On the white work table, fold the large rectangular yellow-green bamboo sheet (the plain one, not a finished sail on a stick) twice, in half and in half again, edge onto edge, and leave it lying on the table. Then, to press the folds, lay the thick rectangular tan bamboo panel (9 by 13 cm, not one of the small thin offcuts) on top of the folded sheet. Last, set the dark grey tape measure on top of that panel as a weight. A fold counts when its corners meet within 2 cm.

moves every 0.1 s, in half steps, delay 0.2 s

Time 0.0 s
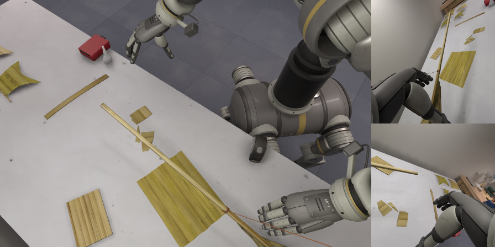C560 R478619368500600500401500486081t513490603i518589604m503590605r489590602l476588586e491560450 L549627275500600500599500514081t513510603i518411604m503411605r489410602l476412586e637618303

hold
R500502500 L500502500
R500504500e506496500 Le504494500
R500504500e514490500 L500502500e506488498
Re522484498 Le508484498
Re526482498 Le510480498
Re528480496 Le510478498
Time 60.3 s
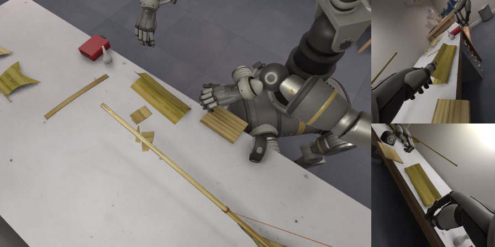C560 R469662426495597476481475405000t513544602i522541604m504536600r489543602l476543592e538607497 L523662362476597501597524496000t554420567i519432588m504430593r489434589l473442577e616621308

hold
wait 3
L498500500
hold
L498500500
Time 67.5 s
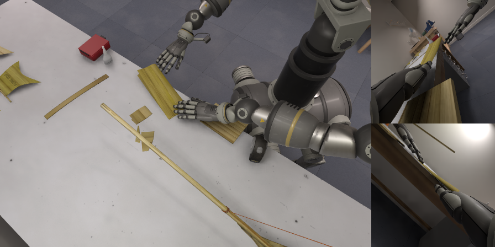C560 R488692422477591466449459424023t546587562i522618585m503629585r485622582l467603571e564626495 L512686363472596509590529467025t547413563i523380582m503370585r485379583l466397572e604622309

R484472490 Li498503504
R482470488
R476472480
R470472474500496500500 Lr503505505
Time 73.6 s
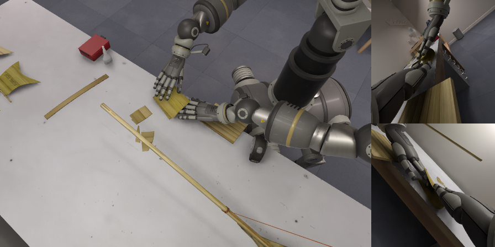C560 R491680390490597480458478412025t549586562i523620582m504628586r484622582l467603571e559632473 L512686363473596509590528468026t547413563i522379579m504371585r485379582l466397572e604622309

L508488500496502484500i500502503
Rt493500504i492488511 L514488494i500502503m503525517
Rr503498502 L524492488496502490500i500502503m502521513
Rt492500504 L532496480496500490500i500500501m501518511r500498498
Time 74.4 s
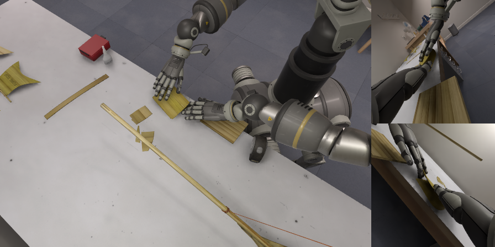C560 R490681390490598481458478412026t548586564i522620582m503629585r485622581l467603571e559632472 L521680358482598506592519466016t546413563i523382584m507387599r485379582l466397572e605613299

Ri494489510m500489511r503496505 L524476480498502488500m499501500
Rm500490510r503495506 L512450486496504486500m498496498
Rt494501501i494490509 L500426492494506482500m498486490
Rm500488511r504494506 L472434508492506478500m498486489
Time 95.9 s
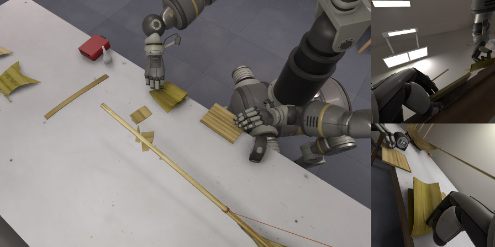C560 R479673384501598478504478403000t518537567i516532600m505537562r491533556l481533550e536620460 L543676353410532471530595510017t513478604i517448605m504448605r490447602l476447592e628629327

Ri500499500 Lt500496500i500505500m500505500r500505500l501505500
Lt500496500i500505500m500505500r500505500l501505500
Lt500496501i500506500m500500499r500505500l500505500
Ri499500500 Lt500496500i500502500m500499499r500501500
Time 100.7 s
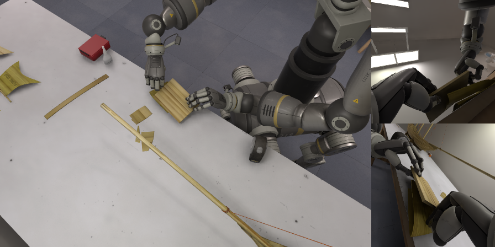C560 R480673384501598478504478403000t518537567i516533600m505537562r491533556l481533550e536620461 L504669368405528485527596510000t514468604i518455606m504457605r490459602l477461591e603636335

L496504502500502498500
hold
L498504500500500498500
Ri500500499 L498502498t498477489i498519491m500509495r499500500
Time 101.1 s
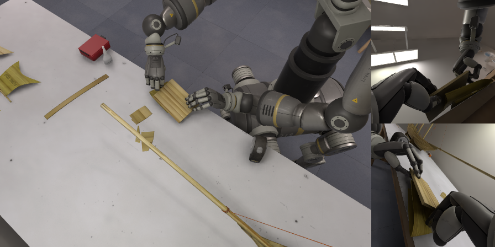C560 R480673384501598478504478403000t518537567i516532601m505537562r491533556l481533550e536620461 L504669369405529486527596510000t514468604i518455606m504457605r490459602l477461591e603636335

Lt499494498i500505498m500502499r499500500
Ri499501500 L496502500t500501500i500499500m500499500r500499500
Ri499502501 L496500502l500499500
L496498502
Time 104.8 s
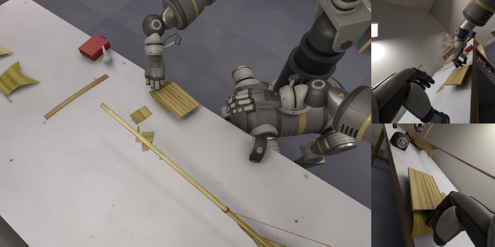C560 R480673384501598478504478403000t518537567i516532601m505537562r491533556l481533550e536620461 L542651348453588503588547494066t513500604i518421605m503422605r489421602l477423591e626593288

L522504452498506464500
L522506452496506466500
L521506450496508466500
L520508452498508468500
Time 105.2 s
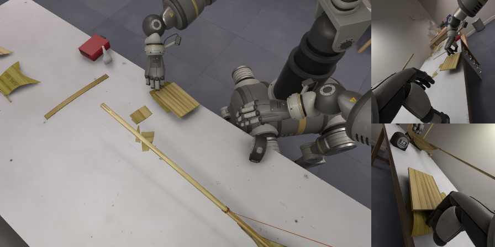C560 R480673384501598478504478403000t518537567i516532601m505537562r491533556l481533550e536620461 L549651337478597502597523488066t513500604i518421605m503422605r489421602l477423591e616571279

L514508462498504474500
Ri499502501 L510506474498502482500
L504502486498502490500
hold
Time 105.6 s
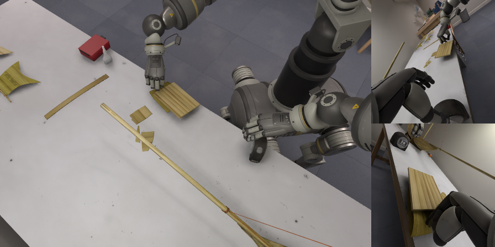C560 R480673384501598478504478403000t518537567i516532601m505537562r491533556l481533550e536620461 L553653330493600501599507485066t513500604i518421605m503422605r489421602l477423591e608556277

hold
hold
L498510500
L498520500500502500500
Ri499501501 L498532498
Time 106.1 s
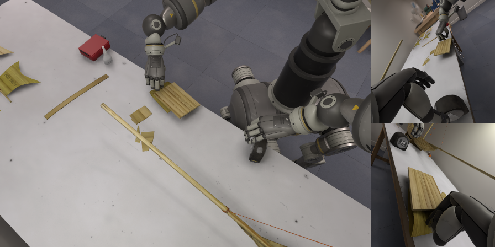C560 R480673384501598478504478403000t518537567i516532601m505537562r491533556l481533550e536620461 L553653330495600501599505484066t513500604i518421605m503422605r489421602l477423591e608556277

L500540498500504498500
L500544498
L498542498500504500500
Ri499502501 L498534498
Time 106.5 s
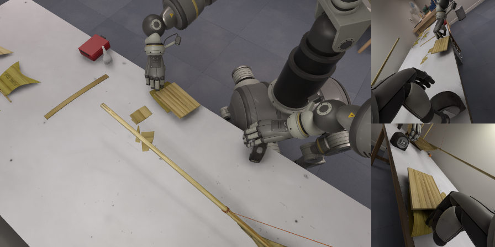C560 R480673384501598478504478403000t518537567i516532601m505537562r491533556l481533550e536620461 L554661329496600501598504482066t513500604i518421605m503422605r489421602l477423591e613565278

L498524500
Ri499503501 L498514500
hold
Ri499503501
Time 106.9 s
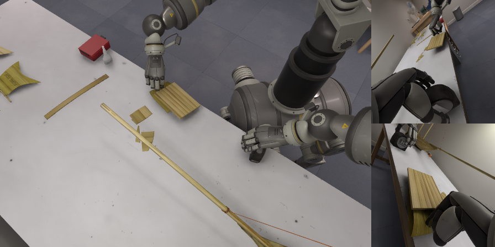C560 R480673384501598478504478403000t518537567i516532601m505537562r491533556l481533550e536620461 L554666329495600501598505480066t513500604i518421605m503422605r489421602l477423591e616571279

Lt500497500i500502500m500502500r500503500l499502501
Lt500493500i500506500m500505500r500506500l499505501
Lt500490500i500509500m500509500r500509500l500508501
Lt500489500i500511500m500510500r500511500l500510500
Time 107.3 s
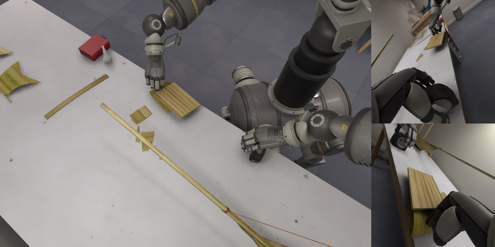C560 R480673384501598478504478403000t518537567i516533601m505537562r491533556l481533550e536620461 L554666329495600501598505480064t513499604i518422605m503423605r489422602l477424591e616571279

Ri499502501 Lt500489500i500511500m500511500r500511500l500510499
Ri499501501 Lt500488500i500511500m500511500r500511500l500510500
Lt500490500i500511500m500512500r500511500l500510500
Ri500500501 Lt500497500i500511500m500511500r500511500l500505500
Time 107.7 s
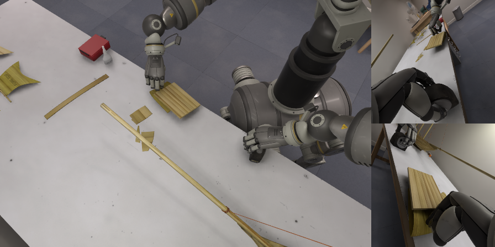C560 R480673384501598478504478403000t518537567i516533600m505537562r491533556l481533550e536620461 L554666329495600501598505480039t513486604i518435605m503435605r489435602l477437592e616571279

Lt501488498i499505499m500501499r501503500l500501500
Lt502471490i499510496m500503497r501503499
Lt502464486i499512495m500503497r501500500
Lt501473491i500512496r500504499l501501500
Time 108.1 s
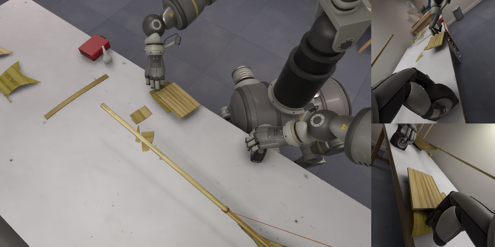C560 R480673384501598478504478403000t518537567i516532601m505537562r491533556l481533550e536620461 L554666329495600501598505480028t514484605i518443606m503442605r489443602l476442592e616571279

Lt500473490i500518494m500510497l501503499
Ri499502501 Lm501511497r500506498
Lt499473490i499519495
Ri499503501 Li499518495m501509498
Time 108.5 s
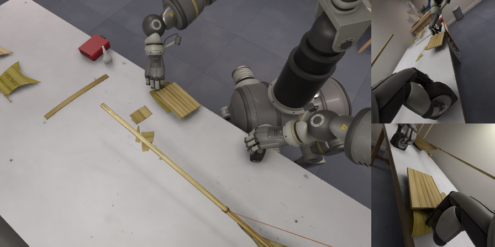C560 R480673384501598478504478403000t518537567i516532601m505537562r491533556l481533550e536620461 L554667329495600501598505480026t515480604i518441605m503441605r489442602l477442592e616571279

hold
Ri498504501
hold
L498500500
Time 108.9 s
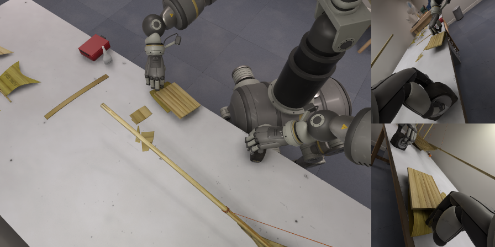C560 R480673384501598478504478403000t518537567i516532601m505537562r491533556l481533550e536620461 L554666329495600501598505481026t515480604i517441605m504442605r489442602l477443591e616571279

Ri499502502
L498500500t498472490r501504499l500501500
Ri499501501
hold
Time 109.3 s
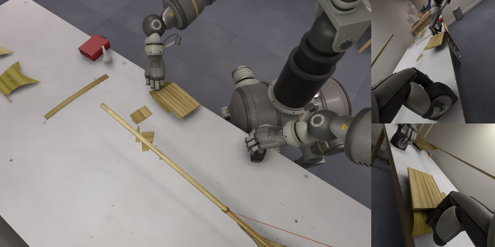C560 R480673384501598478504478403000t518537567i516533601m505537562r491533556l481533550e536620461 L554666329495600501598505480026t515480604i517441605m504442605r489443602l477443591e616571279

hold
Lt497472489
Ri499501501 L498498500
L496488500
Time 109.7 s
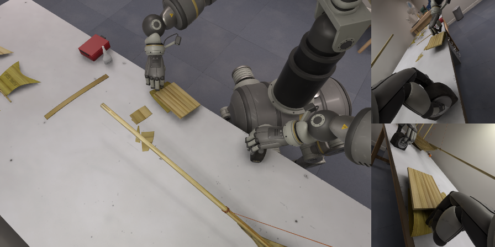C560 R480673384501598478504478403000t518537567i516532600m505537562r491533556l481533550e536620461 L554666329495600501598505481026t514481604i517442605m504442605r489442602l477443591e616571279

L494474500
Ri500501500 L490460504500498500500
L480450510500494500500t500467487i500518494m500509497
L454458524500486500500t501463484i500520493m500510496l500502500
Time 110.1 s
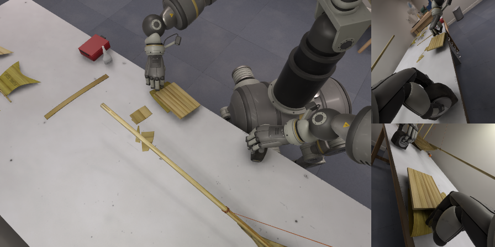C560 R480673384501598478504478403000t518537567i516532601m505537562r491533556l481533550e536620461 L553661329495600501598505481026t513481604i517442605m504442605r489442602l477442591e613565278

L430472537500476500500t502460481i500522492m500511496r501505499
Ri500499501 L418480547500470500500
Ri500499500 L411482553500470500500l500503500
Ri500498500 L409482555500470498500t501461481r500506498
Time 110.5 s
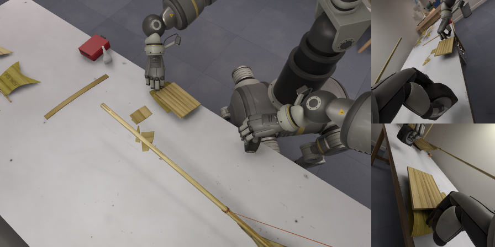C560 R480673384501598478504478403000t518537567i516532600m505537562r491533556l481533550e536620460 L541654336495600500600505498026t513481604i517442605m503442605r490442602l476442592e617582282

L411482553500470498500e435634575
L411484553500470500500e417614583
L409488555498470500500e409598591
L411494557498470500500e405580597
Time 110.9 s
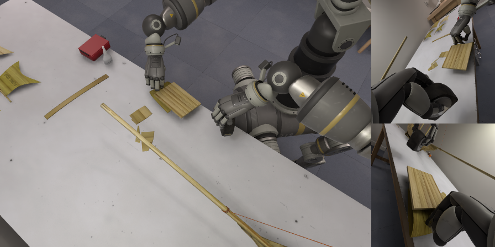C560 R480673384501598478504478403000t518537567i516531600m505537562r491533556l481533550e536620461 L524651347496600500598504517026t513481604i517442605m503442605r489443602l476443592e604613298

Ri499500500 L413498559500470500500e407560597
L417502561500472500500e411544595
Ri500501500 L421504559500474500500e417528591
L434508547500480500500
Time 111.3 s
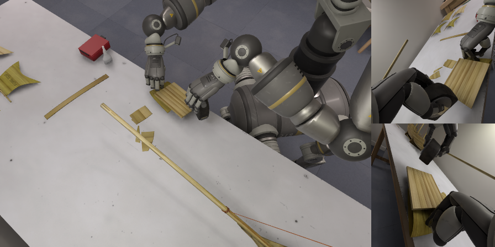C560 R480673384501598478504478403000t518537567i516531600m505537562r491533556l481533550e536620461 L503649361496600498591505541026t513481604i517442605m503442605r489443602l476443592e583626320

Ri499502501 L450514535500486500500
Ri499501501 L470520520
L482520512
L490514504
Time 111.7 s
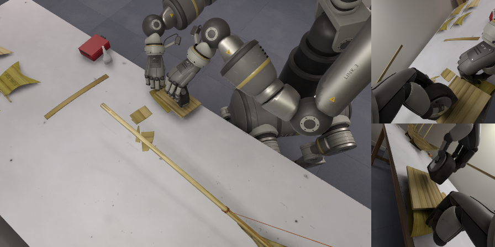C560 R480673384501598478504478403000t518537567i516532600m505537562r491533556l481533550e536620461 L492652369496600497586504551026t513481604i517442605m503442605r489443602l476443592e573629332

hold
hold
hold
L498502500500500500500
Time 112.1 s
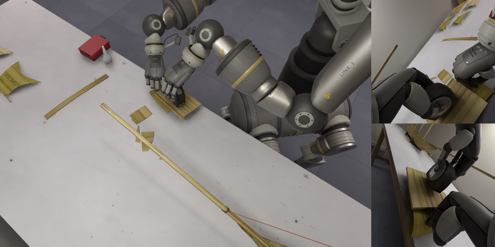C560 R480673384501598478504478403000t518537567i516532601m505537562r491533556l481533550e536620461 L491654370496600498586505551026t513481604i517442605m503442605r489443602l476443592e573629333

Ri499502501
L500508498
L502514496
L502518494502500500500
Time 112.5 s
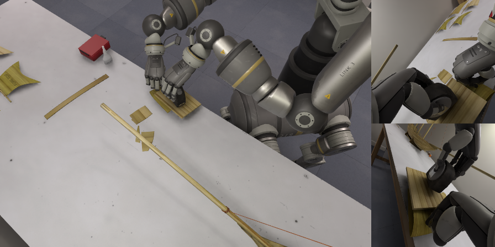C560 R480673384501598478504478403000t518537567i516532601m505537562r491533556l481533550e536620461 L491654369496600498586505551026t513481604i517442605m503442605r489443602l476443592e573629333

L500518494504500502500
L500518494506500504500
Ri499503501 L498516492510500504500
L498514492512500506500
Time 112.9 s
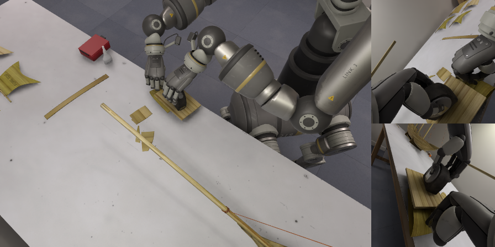C560 R480673384501598478504478403000t518537567i516532601m505537562r491533556l481533550e536620461 L492658368494600500586505551026t513481604i517442605m503442605r489443602l476443592e577630331

L498514494512500506500
L498514496510500506500
Ri499501501 L498514496508500504500t500461481r500505499l501503500
L498510496506500502500
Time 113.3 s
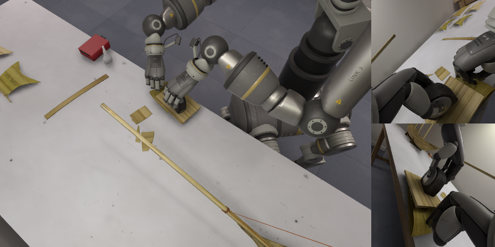C560 R480674384501598478504478403000t518537567i516533600m505537562r491533556l481533550e536620461 L492661367489599509586504551026t513481604i517442605m503442605r489443602l476443592e581630329

Ri500500501
Ri500499500
hold
hold
R504528514
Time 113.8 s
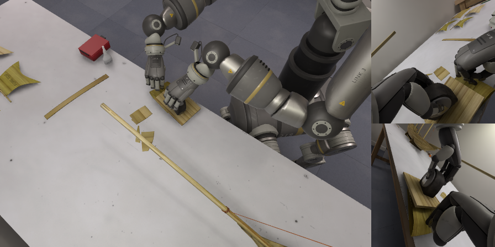C560 R480673384501598478504478403000t518537567i516532601m505537562r491533556l481533550e536620461 L492662367488599512586504552026t513481604i517442605m503442605r489442602l476443592e582631328

R504520514
R502514512
R502508510i500498499
R502502508
R502496508i501497498
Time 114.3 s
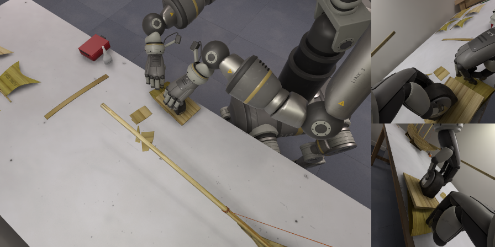C560 R480672385501598479504479402000t518537567i516534602m505537562r491533556l481533550e536620462 L492662367488599512586504552026t513481604i517442605m503442605r489443602l476443592e582631328

R500488508502502500500i501496498
R496482508
R494478508500502500500i500499500
R492474506i498506503
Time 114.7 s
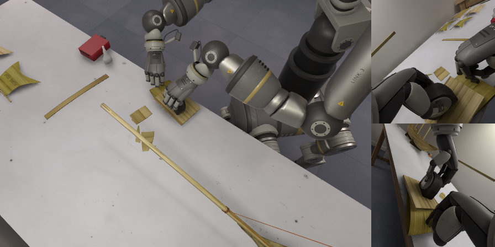C560 R479669387501598480503480402000t518537567i517531600m505537562r491533556l481533550e536619465 L492662367488599512586504552026t513481604i517442605m503442605r489443602l476443592e582631328

R492478506500504500500i498508504
R492482506i498507504e500500502
R496492504i499503501
Ri500502501
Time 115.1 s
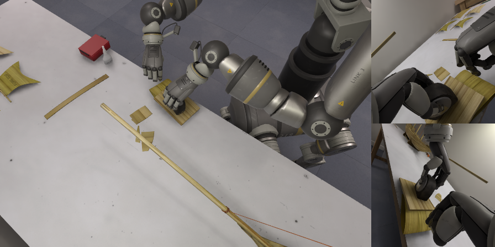C560 R478664388500598480501480402000t518537567i515537603m505537562r491533556l481533550e536619467 L492662367488599512586504552026t513481604i517442605m503442605r489443602l476443592e582631328

hold
Ri500501501
Ri500501500
hold
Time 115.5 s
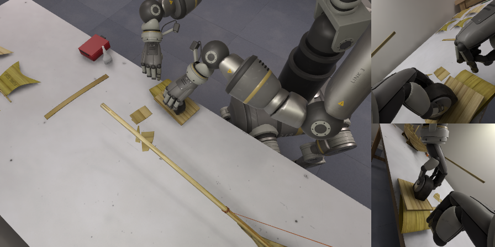C560 R478663388500598480501480402000t518537567i515540604m505537562r491533556l481533550e536619466 L492662367488599512586504552026t513481604i517442605m503442605r489442602l476443592e582631328

R502500500
Ri500499500
hold
Ri500499500
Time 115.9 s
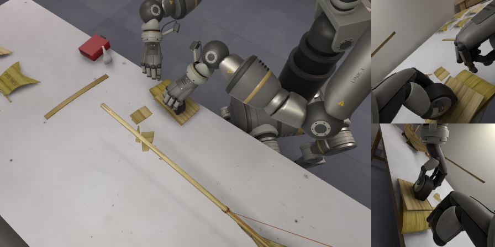C560 R478663388500598480502480402000t518537567i515540604m505537562r491533556l481533550e536619467 L492662367488599512586504552026t513481604i517442605m503442605r489442602l476443592e582631328

Ri500501500
hold
hold
Ri500501500 L502500498502500502500
